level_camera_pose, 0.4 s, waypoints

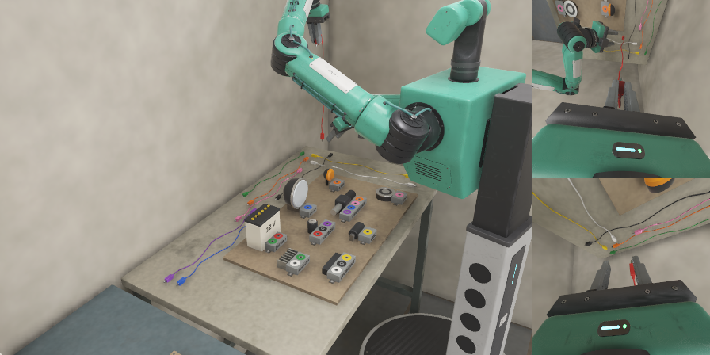R 231 708 1698, -40 78 49, -78 0 -63, 42. L 163 322 1693, 16 97 20, -78 0 63, 11. Base. Camera 1740, -3 46 89, 100 6 0
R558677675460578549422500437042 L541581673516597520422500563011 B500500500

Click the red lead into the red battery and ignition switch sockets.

R548677677465580548419500441042 L541581673515597519422500563000
